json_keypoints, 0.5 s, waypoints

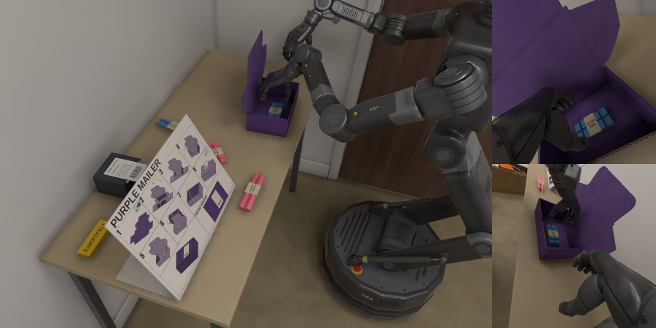R 590 -209 914, 0 0 -100, 44 90 0, 76, tips 15 1 124, 21 92 125, 4 92 125, -13 93 121, -28 94 107. L 582 28 868, 0 0 -100, -97 -24 0, 71, tips 15 -3 124, 21 -90 125, 4 -89 125, -12 -90 122, -28 -92 108. Base. Camera 92 1179 1769, 33 -62 -71, -88 -48 1
{"right": {"points": [589.6, -208.5, 1034.0, 568.6, -251.6, 914.0, 611.1, -165.7, 914.1], "thumb": [14.9, 1.3, 124.3], "index": [21.2, 92.3, 125.2], "middle": [3.8, 92.0, 125.5], "ring": [-12.8, 93.1, 121.5], "little": [-27.8, 94.1, 107.4]}, "left": {"points": [582.0, 27.4, 988.3, 537.9, 16.6, 868.2, 626.1, 38.6, 868.3], "thumb": [15.0, -3.5, 124.4], "index": [21.1, -89.7, 125.5], "middle": [3.6, -88.9, 125.0], "ring": [-12.1, -90.0, 121.5], "little": [-27.9, -92.0, 108.1]}, "base": [0.0, 0.0, 0.000]}

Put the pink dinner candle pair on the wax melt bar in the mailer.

{"right": {"points": [590.1, -208.5, 1033.9, 569.2, -251.6, 914.0, 611.6, -166.0, 913.9], "thumb": [14.9, 1.4, 124.1], "middle": [3.7, 91.8, 125.3], "ring": [-12.8, 92.6, 122.3], "little": [-27.7, 94.3, 107.5]}, "left": {"points": [548.5, 117.7, 1031.0, 504.2, 107.5, 911.0, 592.7, 128.6, 911.0], "thumb": [15.1, -3.4, 124.4], "index": [21.1, -89.9, 125.5], "middle": [3.7, -89.1, 125.0], "ring": [-12.0, -90.2, 121.5], "little": [-28.0, -92.1, 108.1]}}
